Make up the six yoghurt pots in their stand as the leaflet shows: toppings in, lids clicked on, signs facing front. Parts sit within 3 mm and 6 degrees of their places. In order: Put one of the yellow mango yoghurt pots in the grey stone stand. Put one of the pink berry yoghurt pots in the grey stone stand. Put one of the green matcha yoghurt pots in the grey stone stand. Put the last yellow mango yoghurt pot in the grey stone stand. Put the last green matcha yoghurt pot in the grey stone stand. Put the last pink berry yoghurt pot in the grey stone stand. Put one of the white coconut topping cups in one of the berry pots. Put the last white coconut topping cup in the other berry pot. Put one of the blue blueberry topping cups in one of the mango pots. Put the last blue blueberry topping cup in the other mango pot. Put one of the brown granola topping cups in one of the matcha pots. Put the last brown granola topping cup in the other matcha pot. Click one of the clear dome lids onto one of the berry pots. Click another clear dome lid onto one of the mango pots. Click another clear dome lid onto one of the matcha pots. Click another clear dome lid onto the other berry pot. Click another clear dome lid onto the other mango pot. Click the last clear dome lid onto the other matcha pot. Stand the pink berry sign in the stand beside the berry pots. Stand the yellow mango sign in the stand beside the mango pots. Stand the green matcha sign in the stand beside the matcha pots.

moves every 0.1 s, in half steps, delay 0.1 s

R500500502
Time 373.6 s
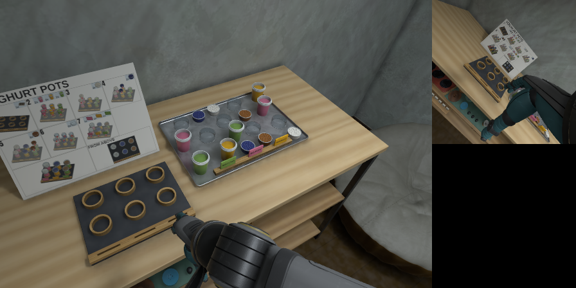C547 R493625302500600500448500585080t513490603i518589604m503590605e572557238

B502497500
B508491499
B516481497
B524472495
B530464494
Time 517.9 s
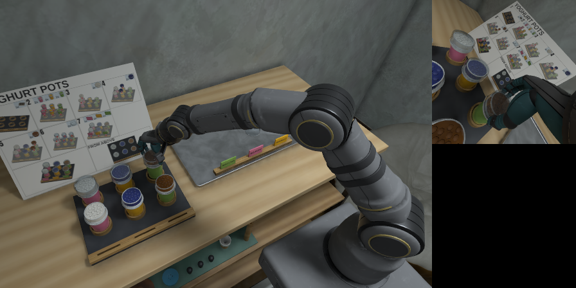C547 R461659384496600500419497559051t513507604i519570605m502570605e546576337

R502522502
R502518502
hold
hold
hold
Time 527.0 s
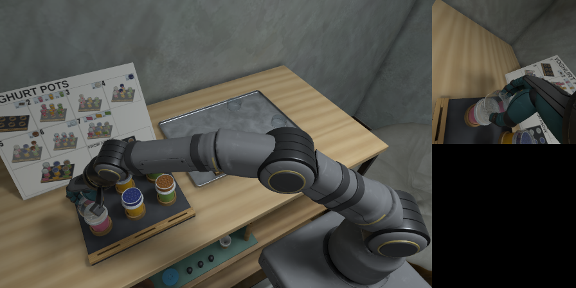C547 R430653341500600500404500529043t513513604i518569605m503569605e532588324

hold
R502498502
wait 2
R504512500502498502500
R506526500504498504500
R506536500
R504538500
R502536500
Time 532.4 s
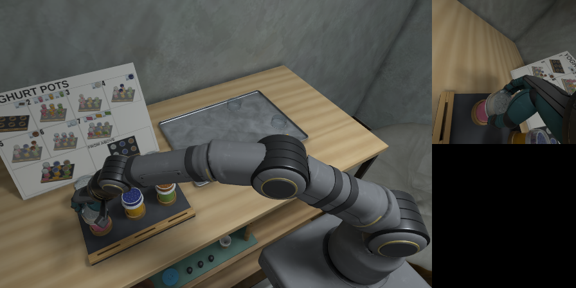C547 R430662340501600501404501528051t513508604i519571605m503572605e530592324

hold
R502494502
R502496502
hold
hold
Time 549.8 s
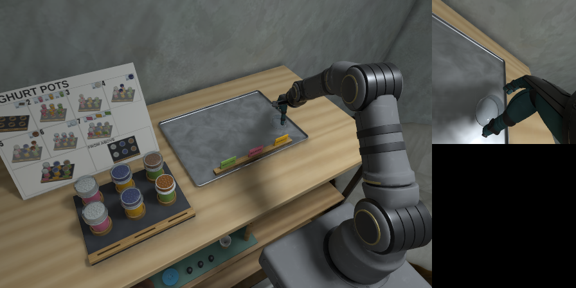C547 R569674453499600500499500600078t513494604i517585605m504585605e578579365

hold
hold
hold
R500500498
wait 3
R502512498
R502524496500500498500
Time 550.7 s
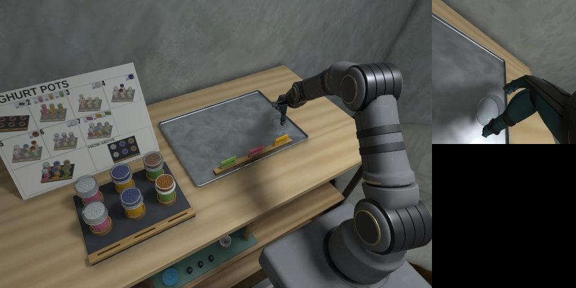C547 R569675453499600500499500600078t513494604i517585605m504585605e578579365

R502532496
R500530498
R500518498
hold
hold
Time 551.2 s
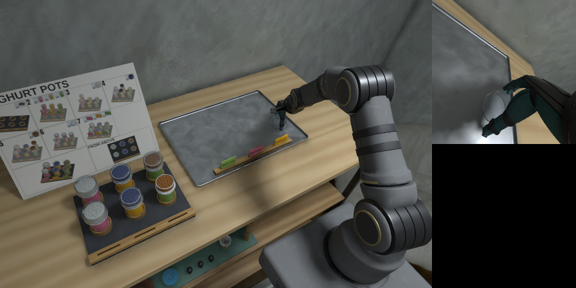C547 R569680452500600500499500600078t513494604i517585605m504585605e577582366

hold
Rt500506500i500495500m500495500
R500500502500502500500t500512500i500489500m500489500
Rt500512500i500489500m500488500
R500500500500502500500t500511500i500490500m500488500
Rt500511500i500490500m500488500
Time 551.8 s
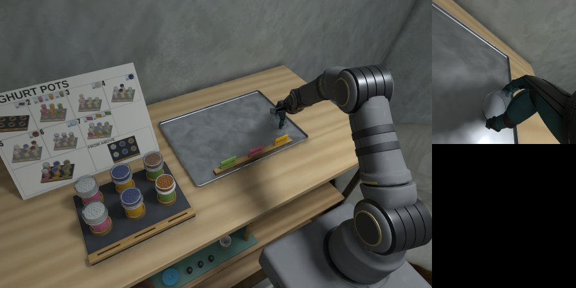C547 R569680452500600500500500600055t513505605i517573606m504573605e576582366

R500500500500502500500t500505500i500499500m500499500
Rt501516499i500494500m500498499
R500496500t501527496i500488499m500495498
R496482496t502529495i500484498m500492498
R487468487500496500500t502528494i500481497m500489498
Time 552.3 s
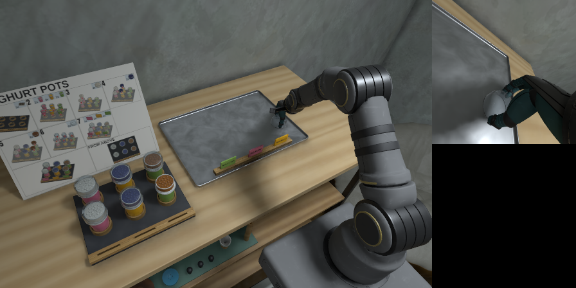C547 R569679452500600500501500600048t513511605i518571606m504572605e575581366

R463456467500490500500i499480497m500487498
R442450446500482500500
R416452426500474500500
R401458411500468500500
R392464404498466500500
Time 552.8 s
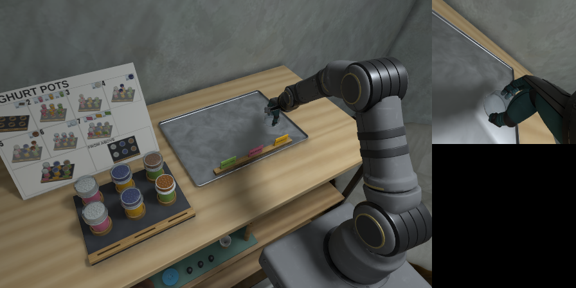C547 R554669439500600501485499599043t513513604i517568605m503568605e573571355

R390466400498466500500
R390468400498466500500
R388470400498466500500
R388470402498466500500
R390470402498464500500
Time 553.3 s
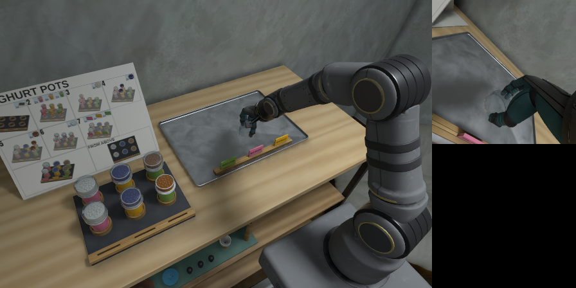C547 R529661415500600500459500591043t513513604i517568605m503568605e569563340

R390468402500464500500
R390470400500466500500
R390470400500466500500t500525494m500491498
R390470402498466500500
R390468402498466500500
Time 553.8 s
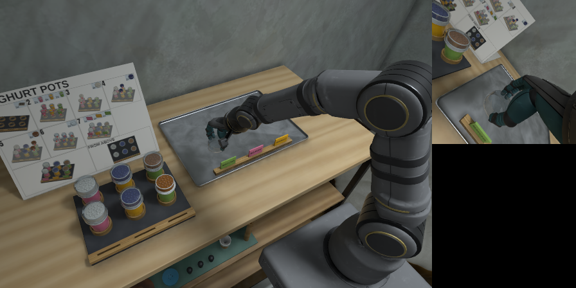C547 R503654392501600501435500576043t512513604i517568605m503568605e567561330

R390468402498466500500
R392470402500466502500
R396476406500466502500e478508498
R407488417498470502500
R425504432498476500500
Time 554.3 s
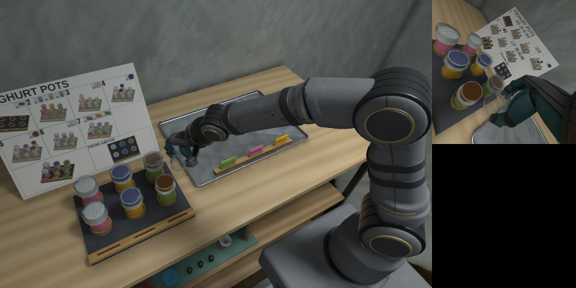C547 R478648370500600501417500556043t512513604i517568605m503568605e562562328

R453520458
R481530481500494500500
R498524498500498502500
hold
R502502502
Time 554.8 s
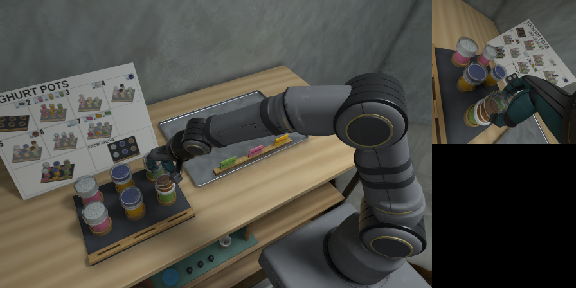C547 R471653364500600500414500550043t512513604i517568605m503568605e557564328

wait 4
R502498504
hold
Rt503525494
hold
hold
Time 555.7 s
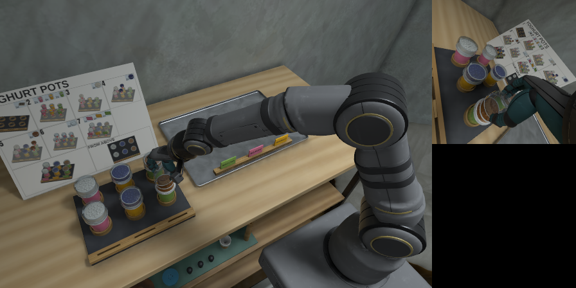C547 R472653365500600500414500550043t512513604i517568605m503568605e557564328

R504514500498500504500
R506526498496500506500
R506538498
R504540500
R502538502500500502500
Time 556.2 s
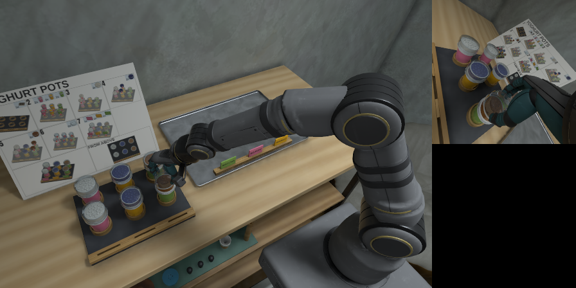C547 R472658364497600499414498551044t513512605i517568605m503568605e555565329

R502538502
R500530500
R504530500
R504528500
R504524500
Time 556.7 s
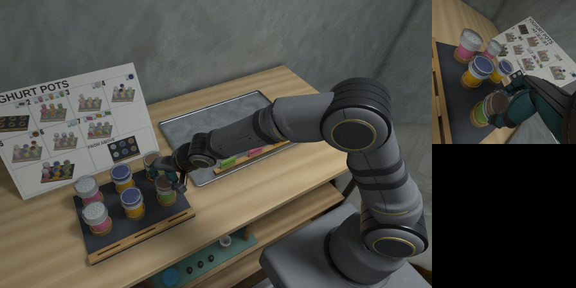C547 R472663364495600500414496551047t513510604i517570605m503570605e553567329

R504510500
R504494500
R504482500
R502472500
R502474500
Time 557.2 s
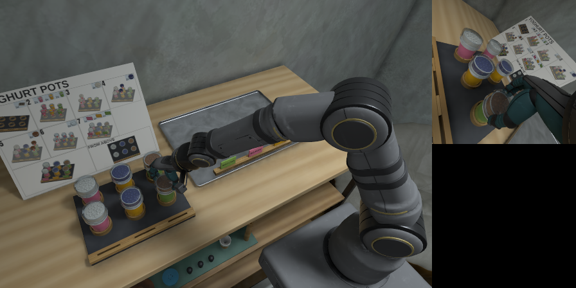C547 R472662364496600499414497551050t513508604i517571605m503571605e554567329

hold
hold
hold
R502506502
R502516502
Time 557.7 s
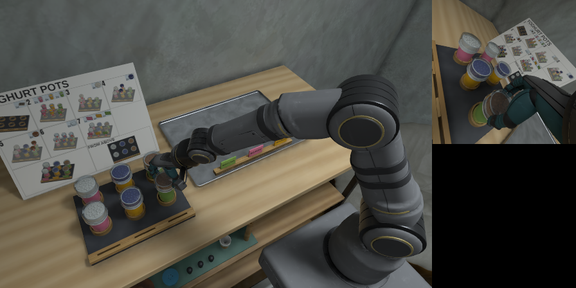C547 R472659364496600499414497551051t513507605i517571605m503571605e555566329

R502522502
R502518500
hold
R502502500
hold
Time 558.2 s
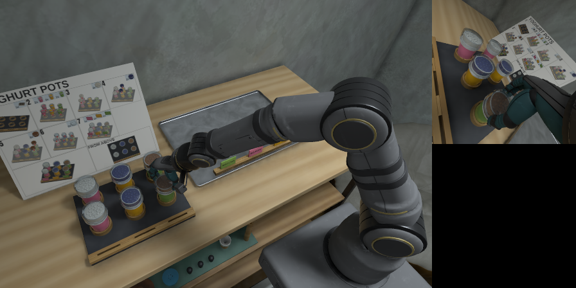C547 R472662364496600499414497551052t513507604i517572605m503572605e553567329

hold
Rt500516498i500490499m501495499
Rt499500500i500500501m500499500
Rt500499500i500501500m500501500
R502502500500502500500t500498500i500501500m500501500
Rt500498500i500501500m500502500
R502498502t500498500i500502500m500502500
R502482502t500492500i500508500m500508500
R500464502t500489500i500510500m501512500
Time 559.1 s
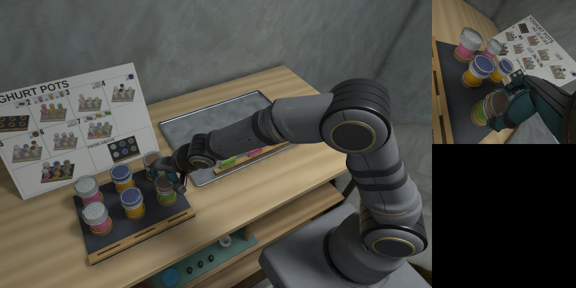C547 R472663364496600499414497551059t513504604i518576606m503575605e553566328

R500452502500498500500i500509499m501510500
R502456502t500496500i500503500m501504500
R502470502i500499500
Ri500499500
hold
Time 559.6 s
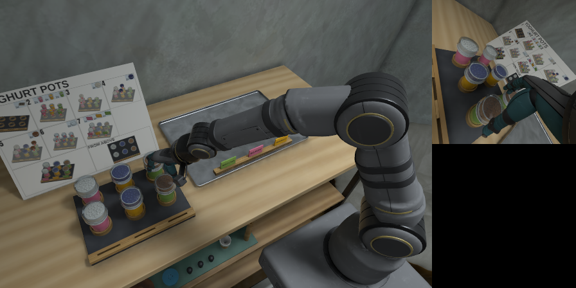C547 R472654364496600499414497551078t513494605i518584606m504585605e558564328

hold
R509484507500502500500t500502500i500497500m500497500
R523470516500504500500t500508500i500492500m500491500
R555470534500510500500t500511500i500488500m500488500
R586484554500518500500t500510500i500489500m500488500
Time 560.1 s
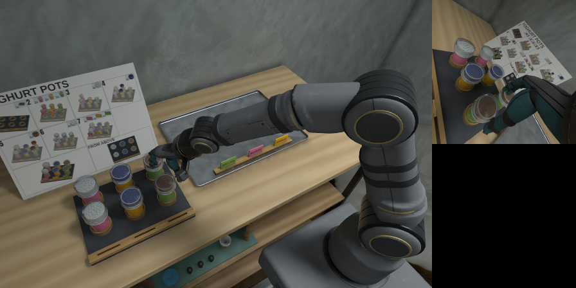C547 R476650367496600500415497553063t513501605i518577605m504577605e562562328

R612502572502524502500t500510499i500489500m500488500
R627516581502526500500t500510500i500488500m500488500
R633526584502528500500t500511500i500488500m500488500
R633528586502528500500t500511500i500488500m500488500
R633530586502528500500t500510500i500494500m500495500
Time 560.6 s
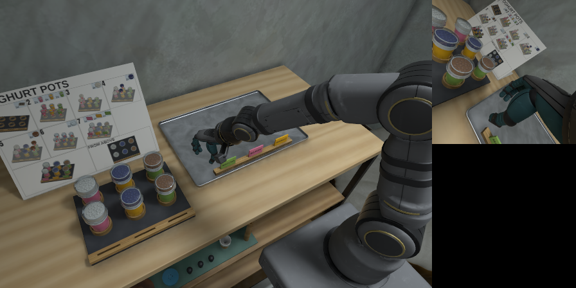C547 R505654385495600502428495569030t513516605i518559606m504559605e573558328

R633528588502528500500t500508500i500495500m500495500
R633530586502528500500t500505499i500494499
R631530584504528500500t500501500i500499500
R618536575504526500500t500504499i500497499
R597542563502522500500t501512497i500493498m500496499
